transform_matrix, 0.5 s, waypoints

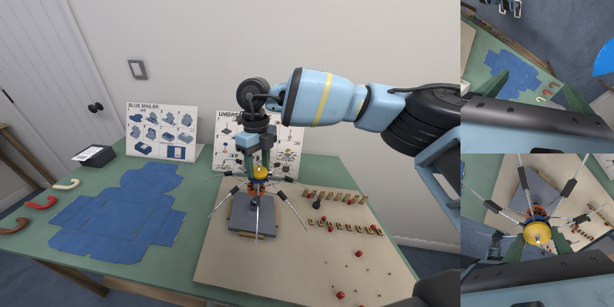R 500 -170 1057, -19 -9 -98, 43 -90 0, 53. L 371 466 1292, 0 0 -100, 0 100 0, 110. Base. Head -12 36. Camera 186 -18 1357, 79 -17 -59, -21 -98 0
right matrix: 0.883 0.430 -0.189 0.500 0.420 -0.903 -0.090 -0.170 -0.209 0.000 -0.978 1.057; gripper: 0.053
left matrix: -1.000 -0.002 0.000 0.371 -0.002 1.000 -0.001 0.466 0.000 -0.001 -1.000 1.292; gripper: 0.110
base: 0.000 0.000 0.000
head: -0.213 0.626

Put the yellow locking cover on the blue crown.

right matrix: 0.894 0.405 -0.190 0.500 0.396 -0.914 -0.085 -0.170 -0.208 0.001 -0.978 1.055; gripper: 0.045
left matrix: -1.000 -0.002 -0.001 0.371 -0.002 1.000 -0.001 0.466 0.001 -0.001 -1.000 1.292
